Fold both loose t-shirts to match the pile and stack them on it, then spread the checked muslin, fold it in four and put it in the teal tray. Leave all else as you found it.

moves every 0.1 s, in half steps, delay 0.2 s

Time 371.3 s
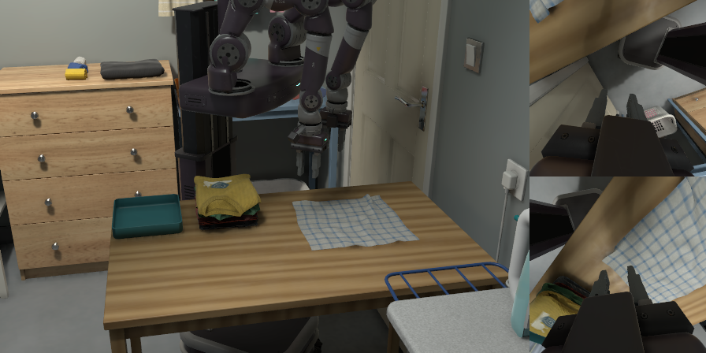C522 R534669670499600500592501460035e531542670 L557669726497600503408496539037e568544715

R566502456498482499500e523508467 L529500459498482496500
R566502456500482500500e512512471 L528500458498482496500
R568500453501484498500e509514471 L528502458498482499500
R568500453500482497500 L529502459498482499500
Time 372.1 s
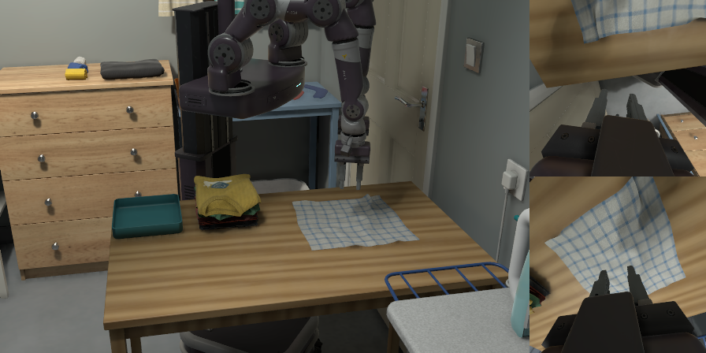C522 R563670649500600501599500486035e540548656 L570670707500600500401500514037e566544711

R565514453498484499500 L529514459498484499500
R567518454498484499500 L529518459498484499500
R567520454498486499500 L528520461500484500500
R563522456500486497500 L528522461500486500500
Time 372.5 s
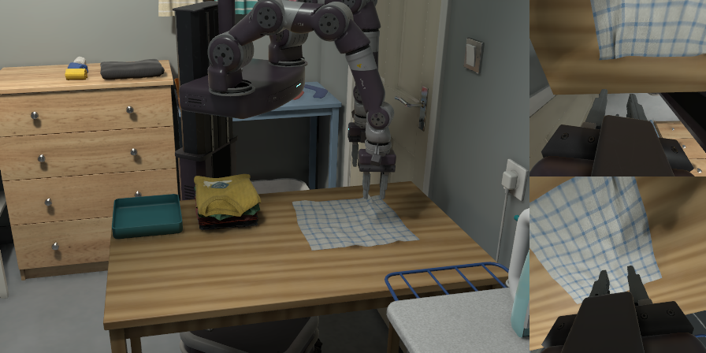C522 R578673639500600500600500499035e544556650 L577673698500600500400500501037e567548708

R560524459500486497500 L527522462498486499500
R554522464498488499500 L523520467498488499500
R544518469498490499500 L518516473498490499500
R532512477498492499500 L514512480498492499500
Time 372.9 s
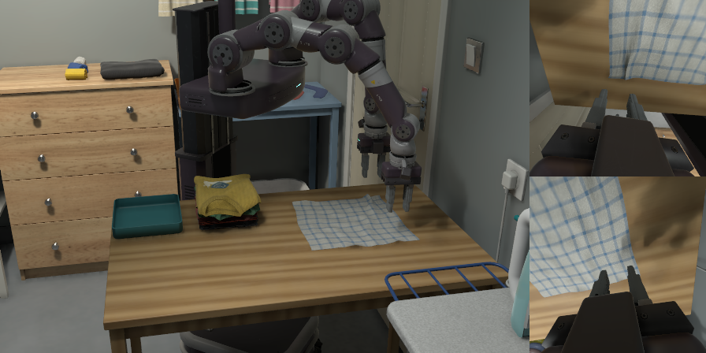C522 R593678629500600501599500510035e548570646 L583678688500600500401500489037e568555704

R522508487 L507508488
R509504495500498497500 L504502495500498500500
hold
L499498502
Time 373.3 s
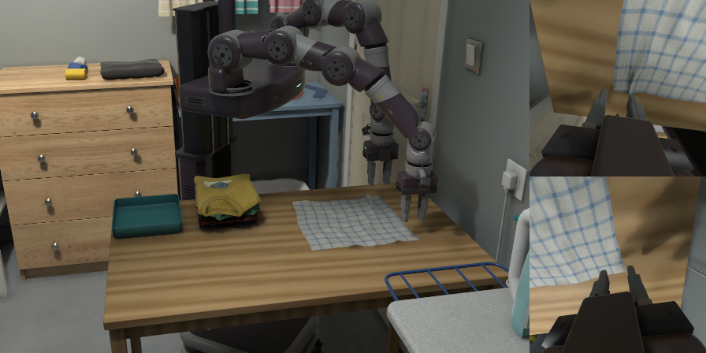C522 R600681623499600500599501516035e549583644 L586682683500600500401500484037e569559703

hold
hold
hold
R500498503
hold
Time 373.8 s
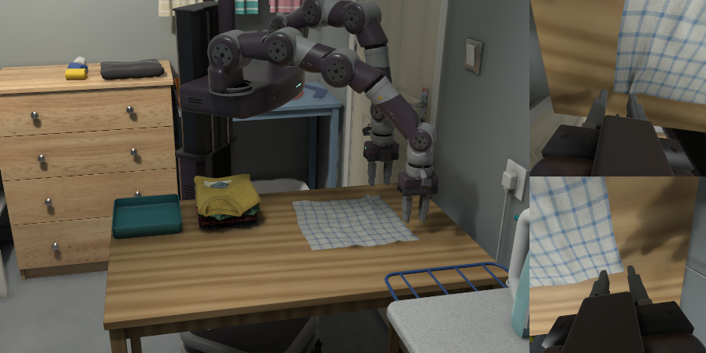C522 R601682623500600500599499517035e549583644 L587682683500600500401500483037e569560703

hold
R497496503
hold
hold
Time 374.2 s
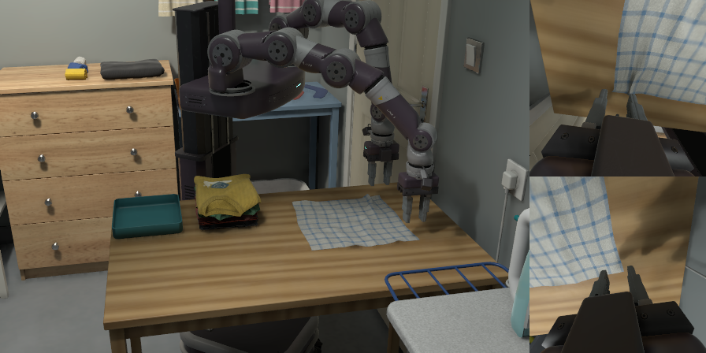C522 R601682623500600500599500517035e549583644 L587682683500600500401500483037e569560703

R497510500 L499510502498498499496
R497524497499500502495 L499524502498498499493
R497532495 L497534500500498500500
R495536493500500500496 L498536499500496500497
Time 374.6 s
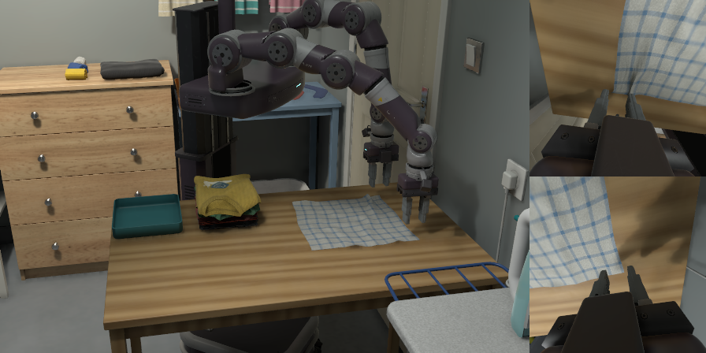C522 R601684623500600500599500517035e549584644 L587684683500600500402500482030e569561703

R497534495 L497532500
R497526497 L499526502498498499500
R496512499 L499514502
R497502500 L499502502500498500500
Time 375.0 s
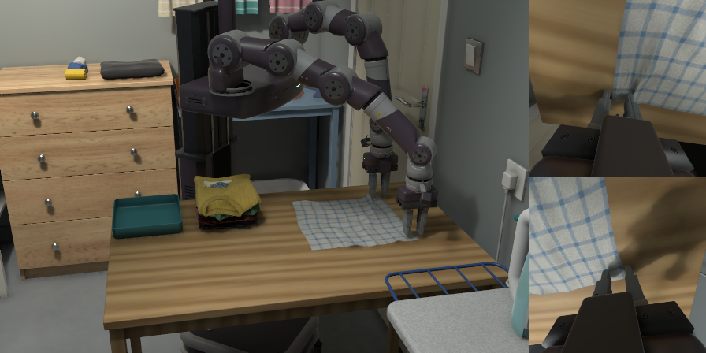C522 R601691621500600500599500517027e547594644 L587691683500600500402500480027e570568701

hold
hold
hold
R497500503 L499500502
R497502503 L499502502
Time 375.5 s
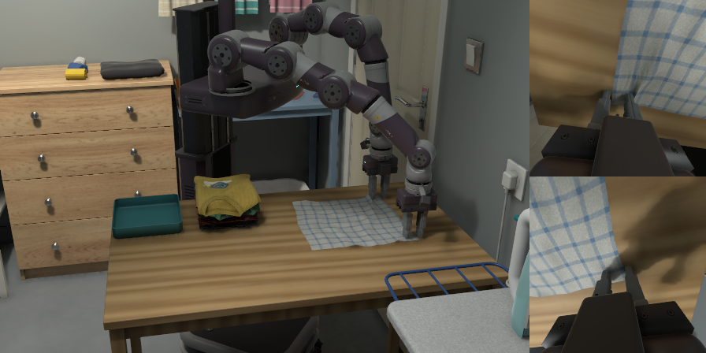C522 R600693621500600500599500517027e547597644 L587693683500600500402500479027e570570701

R496504502 L499504502
R496504502 L499504502
R496506502 L499502502
L499502502
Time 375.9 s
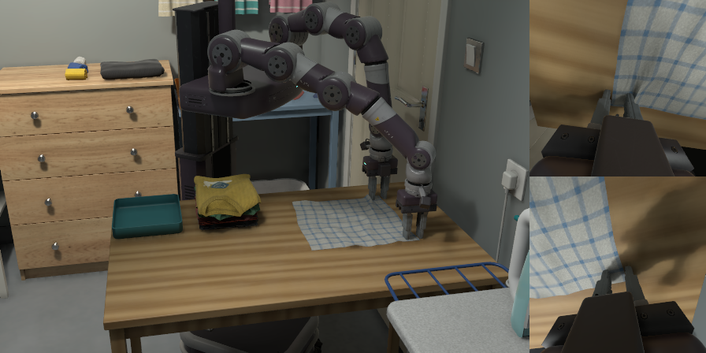C522 R601693621500600500599500517027e547598644 L587694683500600500402500479027e570571701

L500504500
R496504502
hold
hold
